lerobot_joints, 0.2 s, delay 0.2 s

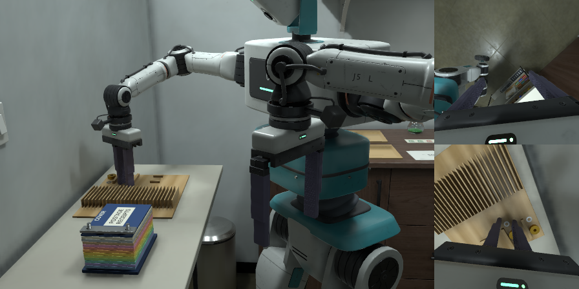R joints 99 79 -112 110 87 -77 10, 388 -411 18, 0 0 -100, 34 -94 0, 29. L joints 119 73 -103 131 106 -96 -16, 321 290 164, 0 0 -100, 96 28 0, 122. Torso joints 374. Base. Camera 732 829 505, -45 -85 -29, -88 48 -3
{"right_j1.pos": 99.1, "right_j2.pos": 79.2, "right_j3.pos": -111.8, "right_j4.pos": 109.8, "right_j5.pos": 87.2, "right_j6.pos": -77.4, "right_j7.pos": 10.4, "right_grip.pos": 23, "left_j1.pos": 119.2, "left_j2.pos": 73.5, "left_j3.pos": -103.1, "left_j4.pos": 131.5, "left_j5.pos": 106.0, "left_j6.pos": -95.6, "left_j7.pos": -15.9, "left_grip.pos": 95, "t1.pos": 374.0, "forward.pos": 0.0, "left.pos": 0.0, "turn_left.pos": 0.0}

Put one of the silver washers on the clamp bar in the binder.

{"right_j1.pos": 99.1, "right_j2.pos": 79.3, "right_j3.pos": -111.8, "right_j4.pos": 109.8, "right_j5.pos": 87.2, "right_j6.pos": -77.3, "right_j7.pos": 10.5, "right_grip.pos": 7, "left_j1.pos": 119.2, "left_j2.pos": 73.4, "left_j3.pos": -103.1, "left_j4.pos": 131.4, "left_j5.pos": 106.1, "left_j6.pos": -95.6, "left_j7.pos": -15.9, "left_grip.pos": 95, "t1.pos": 373.9, "forward.pos": 0.1, "left.pos": -0.1, "turn_left.pos": 0.0}
